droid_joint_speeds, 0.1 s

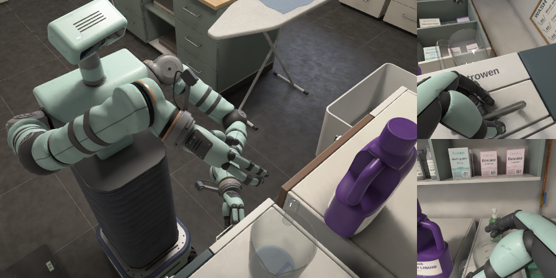R joints 121 34 -58 46 -119 75 -126, 621 14 1488, 27 72 -64, 96 -26 11, 79, tips 13 -6 104, 18 85 106, 4 86 106. L joints 47 35 -39 102 -7 -30 95, 596 27 1140, 63 -64 -44, -57 0 -82, 19, tips 13 -19 105, 18 -57 105, 4 -43 99. Torso joints 303. Camera 853 -275 1954, -50 43 -75, 66 75 0

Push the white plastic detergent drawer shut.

[0.00, -0.01, 0.00, -0.02, 0.00, 0.00, -0.01, 0.02, 0.000, 0.000, 0.000, 0.000, 0.000, 0.000, 0.000, 0.000, 0.000, -0.06, 0.08, 0.02, 0.19, 0.08, -0.11, 0.00, 0.23, 0.000, 0.060, 0.000, 0.000, -0.081, -0.007, -0.001, -0.065, -0.025, 0.000]
